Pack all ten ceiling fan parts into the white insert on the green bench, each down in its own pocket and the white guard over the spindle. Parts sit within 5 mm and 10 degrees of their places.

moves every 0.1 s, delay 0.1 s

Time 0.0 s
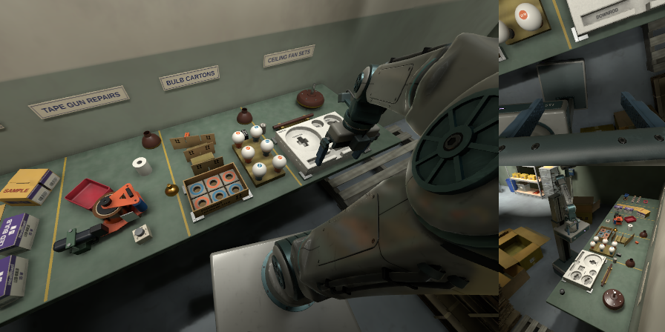C552 R569610339501600500597499522110e543520260

hold
B496500497
B486500488
B471501476
B457501464
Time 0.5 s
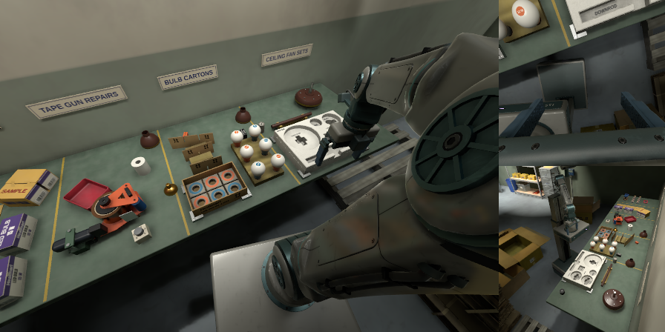C552 R569610339501600500597499522110e543520260

B446502456
R501500499 B439503451
R501500499 B435503448
B436503450
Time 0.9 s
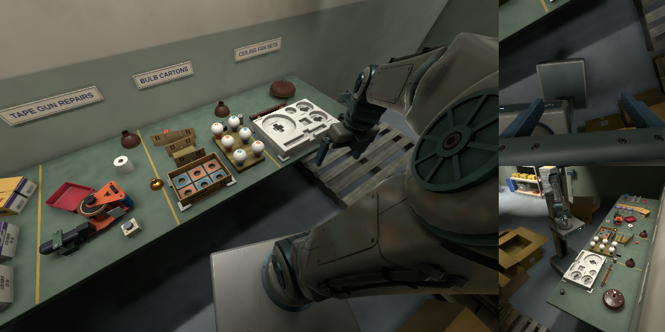C552 R570610339501600500597499522110e543520260

B442502455
B451502460
B462501470
R499500501 B476501481
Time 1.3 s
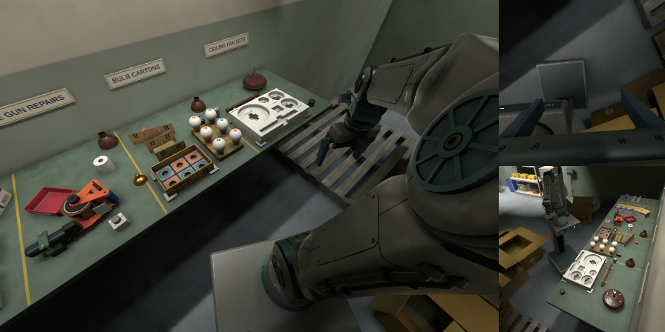C552 R570610339501600500597499522110e542520263

B491500492
B504500492
R499501503 B514500481
R500500501 B522500464
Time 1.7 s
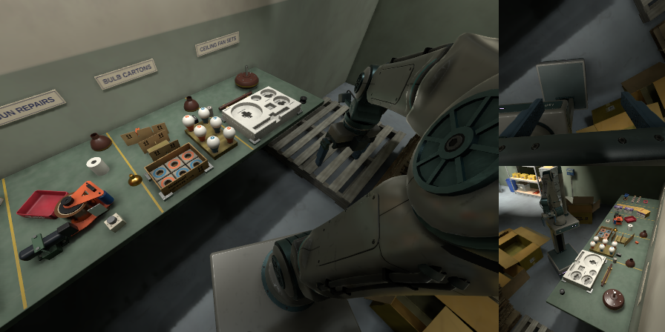C552 R570610339501600500597499522110e543520260

B529499449
B536498438
B541498429
B545497424
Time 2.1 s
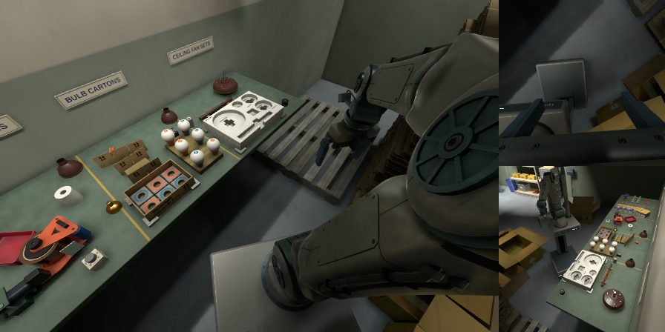C552 R570610339501600500597499522110e543520258

B547497420
R501500500 B548496419
B547496422
B544497427
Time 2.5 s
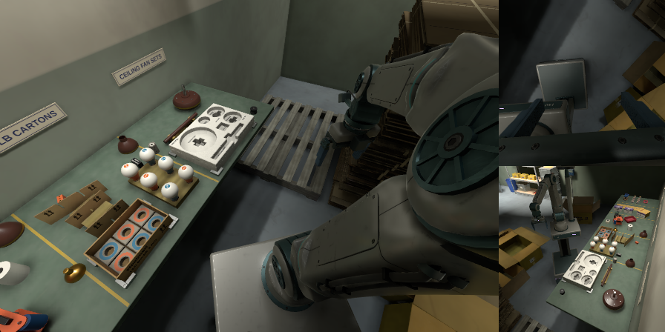C552 R570610339501600500597499522110e543520260

B539497436
B533498446
B526498457
B519499472
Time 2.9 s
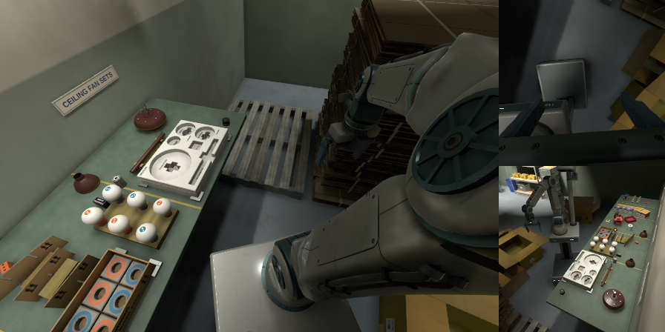C552 R570610339501600500597499522110e543520260

R499500499 B510499485
hold
hold
hold
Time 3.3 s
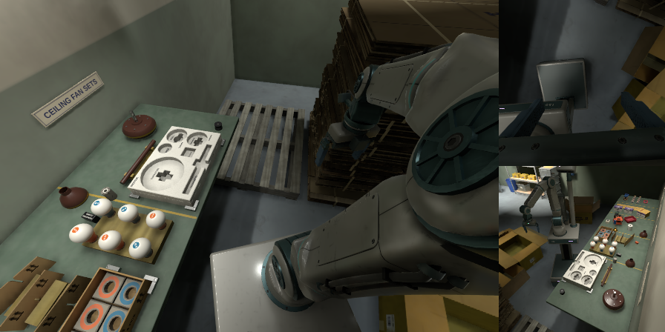C552 R569610339501600500597499522110e543520260

R500500501
hold
hold
B500500501
B501500505
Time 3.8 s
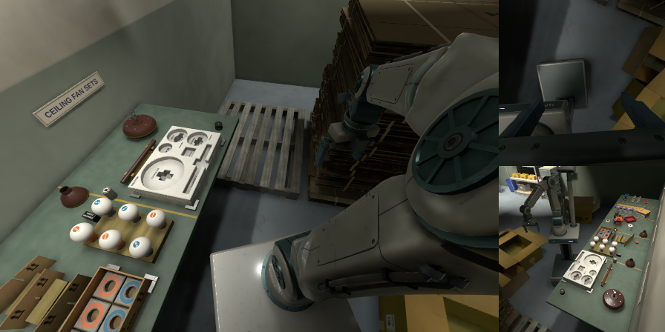C552 R569610339501600500597499522110e543520260

B503500512
B506500522
B508500532
B510500542
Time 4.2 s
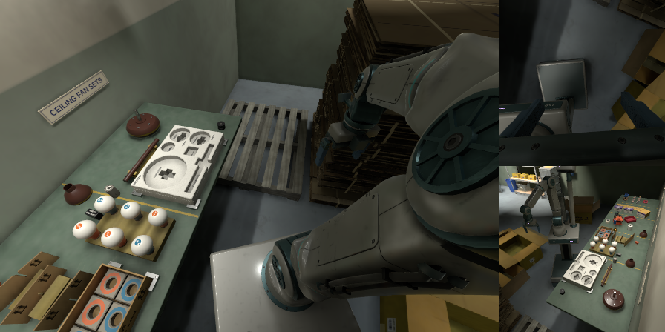C552 R569610339501600500597499522110e543520261

R499500500 B512501549
B514501556
B516501563
B517501569
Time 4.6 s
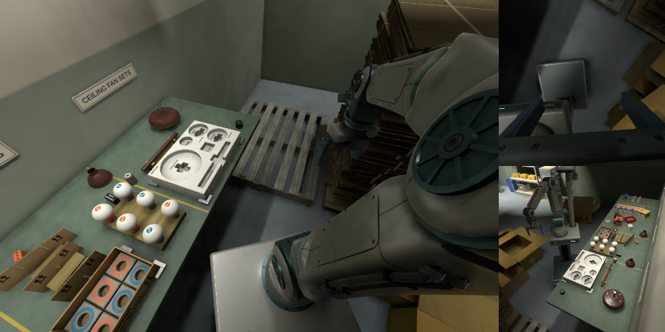C552 R569610339501600500597499522110e543520260

B518501575
B520502580
B521502584
R499500501 B522502587
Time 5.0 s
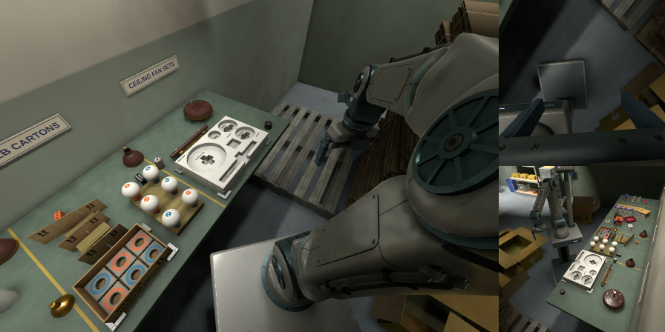C552 R569610339501600500597499522110e542520262

B522502588
B522502590
B522502590
B523502589
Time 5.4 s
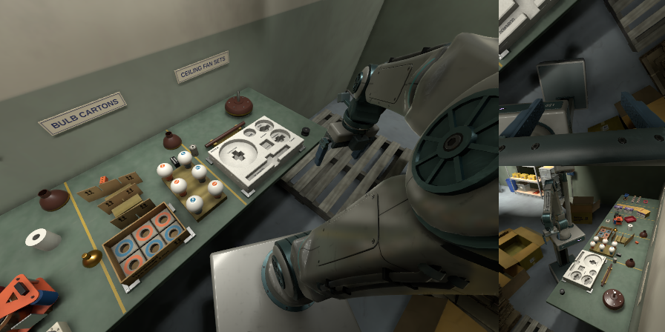C552 R569610339501600500597499522110e543520260

B522502587
B521502585
B520502582
B520502577
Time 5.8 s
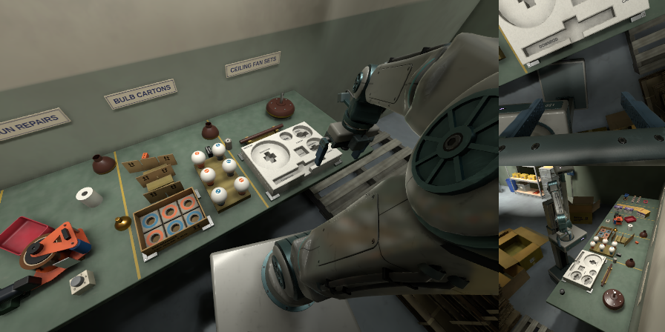C552 R569610339501600500597499522110e542520262

B518502571
B517502564
B515502557
R501500500 B513501550
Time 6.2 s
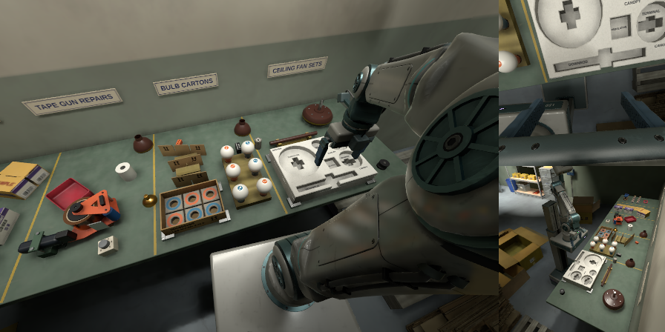C552 R569610339501600500597499522110e543520260

B511501542
B509501535
B507501527
B505501518
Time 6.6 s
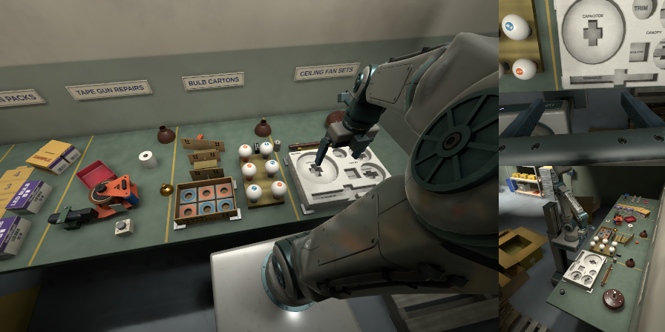C552 R569610339501600500597499522110e543520261

R501500499 B502501509
hold
hold
hold
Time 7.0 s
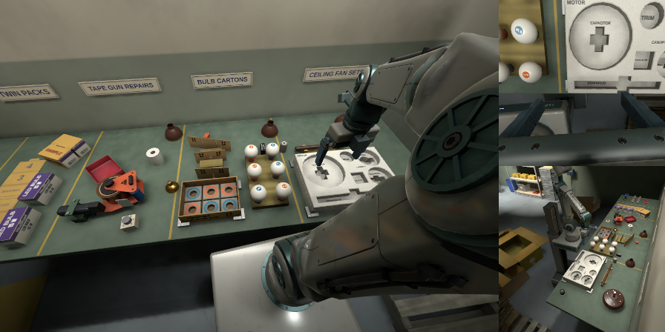C552 R569610339501600500597499522110e543520260

hold
R494502507500500500460 B500500500
R488504515500500500460
R479507528500501500460
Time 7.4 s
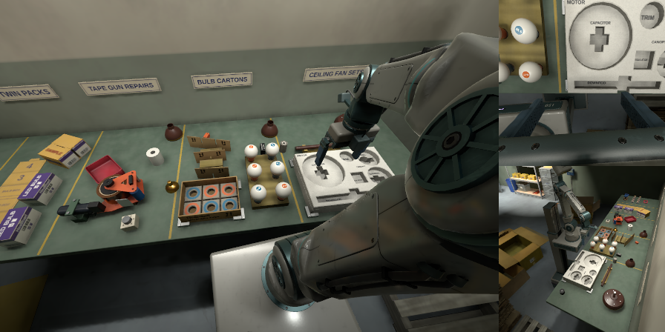C552 R569611340501600500597499522101e542520261

R472508536500502500471
R467510542500502500500
R466511544500503500500
R465511544500503500500
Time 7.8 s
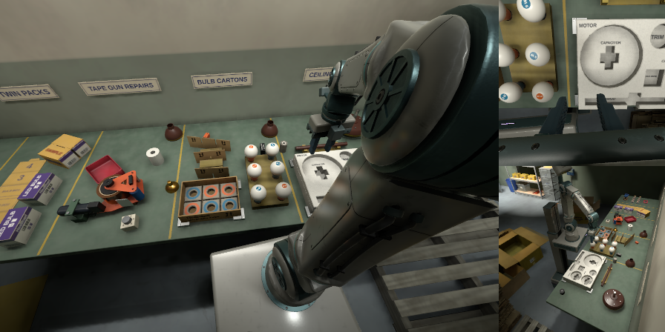C552 R556614355501600499598499520042e536520280

R465511544501503501500
R465511544501503501500
R466511545500504500500
R465513545500504500500
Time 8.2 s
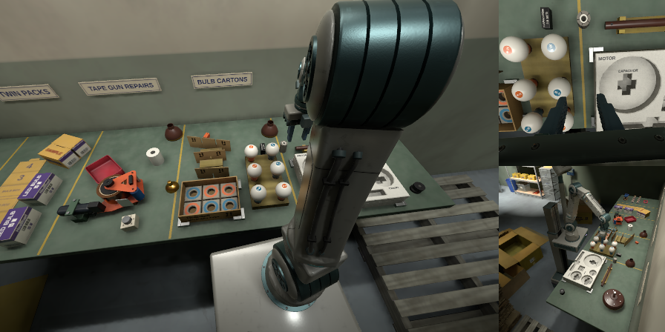C552 R542619374500600500599500515042e527524297

R466516543501504501500
R468522540501503501500
R472529538501503500500
R475538533500503500500
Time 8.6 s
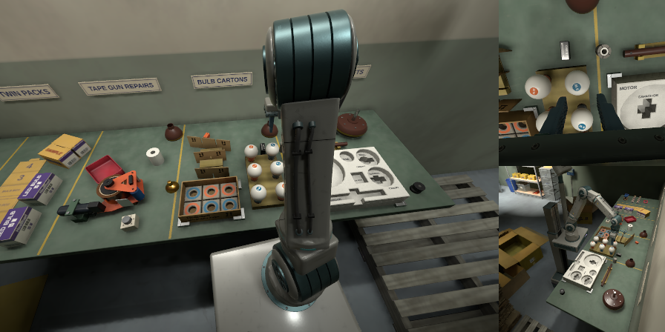C552 R528627391500600500599500510042e518532314

R480544527500504500500
R486549518e484525531
R491549512501502500500e487523526
R496541506e492517519
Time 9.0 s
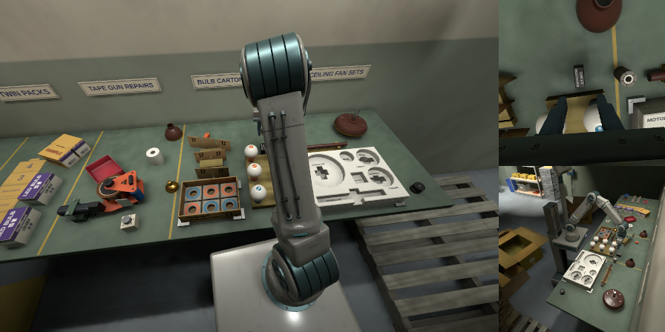C552 R520646401500600499600500506042e512542327

R499529503
R501515500
hold
hold
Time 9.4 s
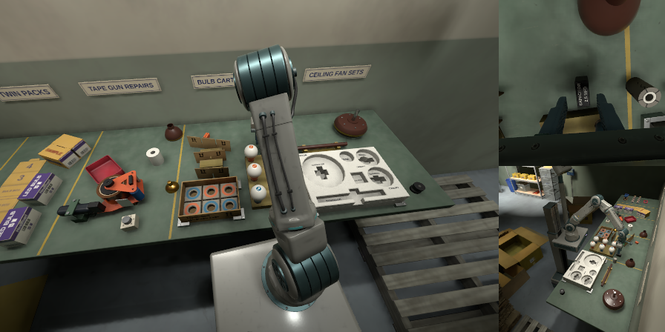C552 R520657402500600500600500505042e511545331

R500499500
R500501500500500500497
R500506500
R500512501500500501497
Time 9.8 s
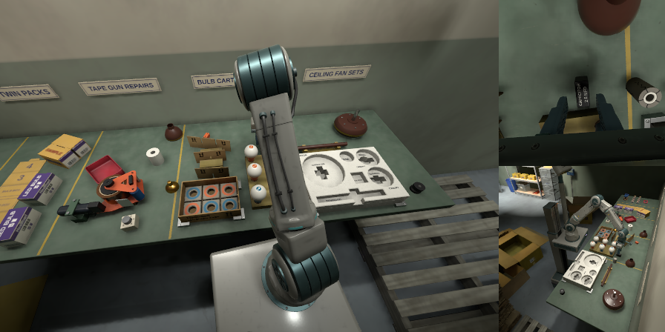C552 R519657402500600500600500506039e511546331

R501517501
R501518501
R500514500
R500510500500500500497
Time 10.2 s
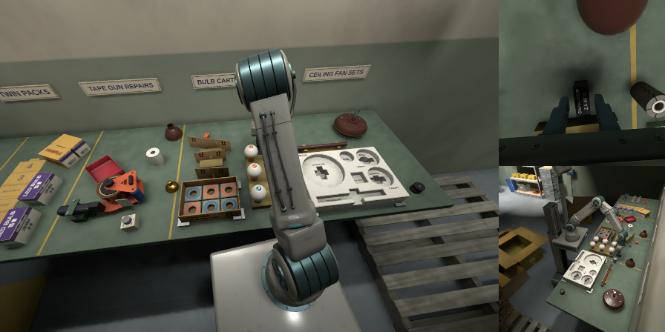C552 R520663402500600500600500506036e511549335

R500506500
R500503500500499500497
R500501500
R501500500500500500497
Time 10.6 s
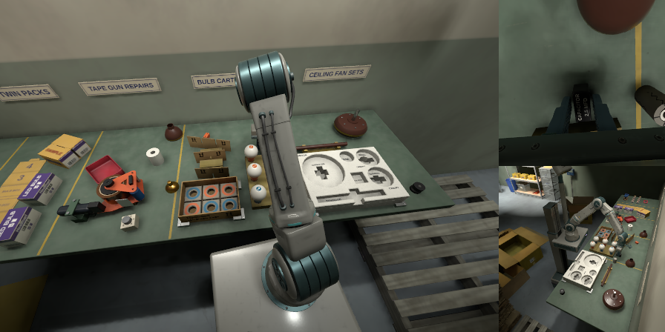C552 R520666402500600500600501506030e511549335

hold
R500500500500500500497
hold
R500500500500500500497
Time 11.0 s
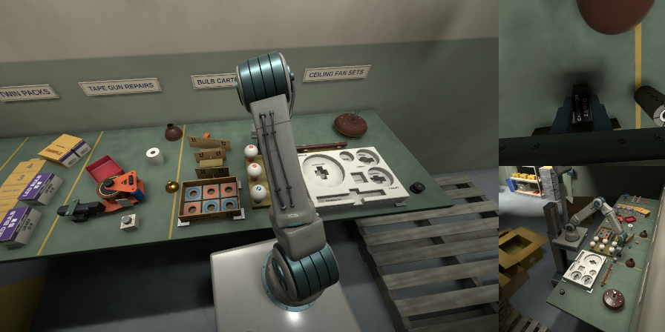C552 R520666402500600500600501506024e511550336

hold
R500498500500500500497
R500491500
R500480500
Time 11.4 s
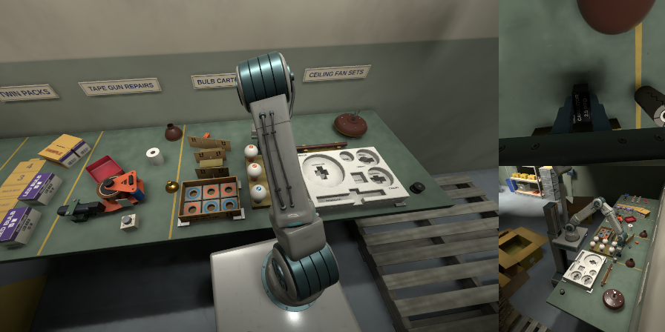C552 R520665402500600500600500506021e511549335

R501466499500502500500
R502455498500505500500
R504449497500511500500
R506450496500516500500
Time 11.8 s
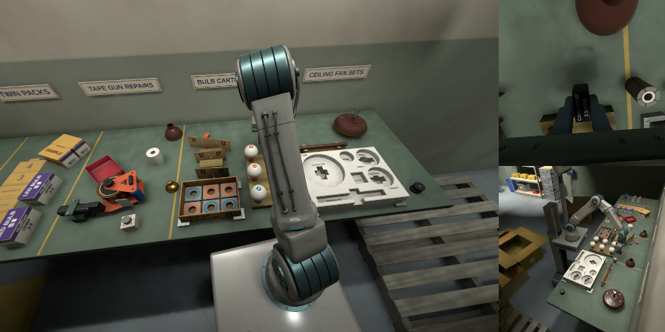C552 R520650402500600500600500501021e513542327

R509456494500518500500
R511462493500519500500
R514468490499519500500
R518472488499519500500e502490484
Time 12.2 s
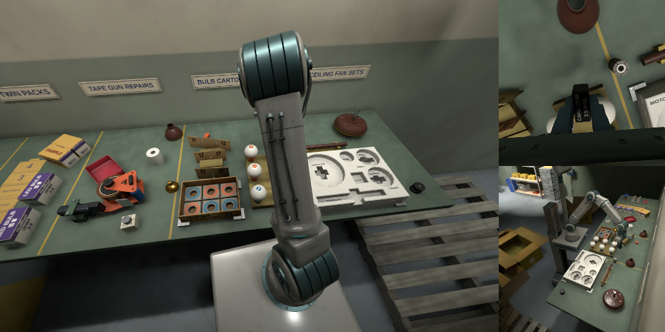C552 R524633399500600500597501475021e514535319

R522478486499519500500
R524485484500518500500
R527494482500518500500
R530500480500519500500
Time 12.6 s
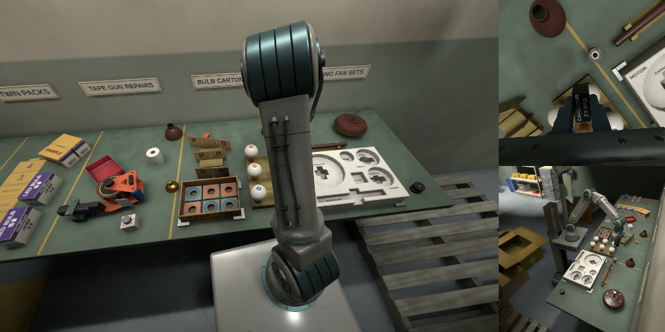C552 R533624393499600500587501451021e517531313

R531506480499520500500
R530510480499519500500
R529512481500519499500
R530512480500520499500
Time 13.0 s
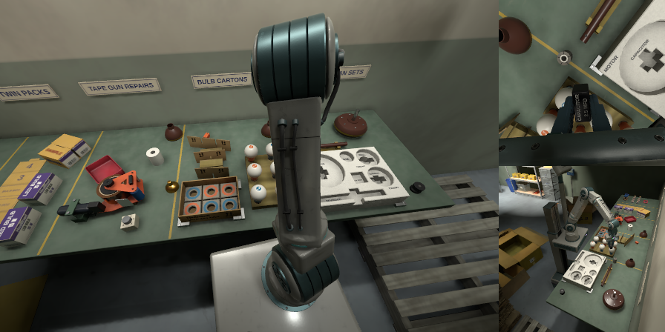C552 R544627386499600500572500431021e519530310

R530511480500520500500
R530511480500520500500
R530512480499519500500
R530512480499519500500
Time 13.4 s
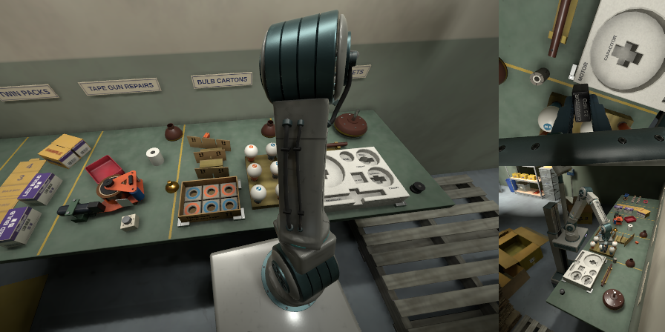C552 R557631378500600500550500413021e522529309

R532513480500520500500
R534513478500519500500
R535515477500515500500
R533517478500511499500
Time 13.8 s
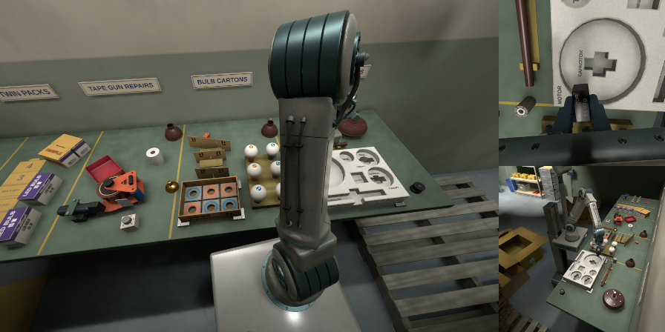C552 R570637369499600500524500403021e525529311

R522519485500507499500
R511519493
R503513498
hold
